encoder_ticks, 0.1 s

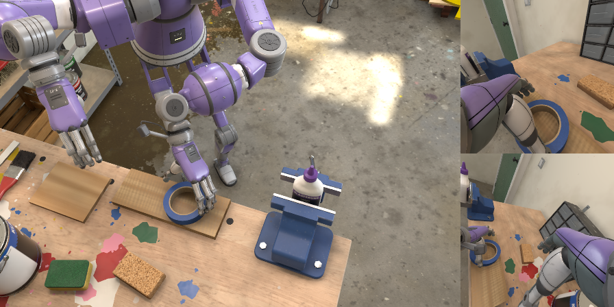R joints 9 112 42 111 96 -71 37, 482 -320 1163, 0 0 -100, 100 0 0, 96, tips 15 -12 123, 21 106 124, 4 106 125, -13 107 122. L joints 107 -2 -86 81 36 -82 116, 577 -178 949, 17 -39 -90, -92 -39 0, 96, tips 15 22 118, 21 -114 118, 4 -115 120, -13 -116 116. Torso joints 408. Camera 1063 -197 1793, -54 17 -83, 40 91 -7
2148,3319,2525,3313,3137,1242,2468,96,15,-12,123,21,106,124,4,106,125,-13,107,122,3264,2024,1069,2966,2455,1116,3365,96,15,22,118,21,-114,118,4,-115,120,-13,-116,116,408

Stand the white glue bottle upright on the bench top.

2148,3320,2525,3313,3136,1242,2468,96,15,-12,123,21,106,124,4,106,125,-13,107,122,3278,2023,1086,2971,2468,1099,3353,96,15,23,117,21,-115,118,4,-116,120,-13,-115,117,408
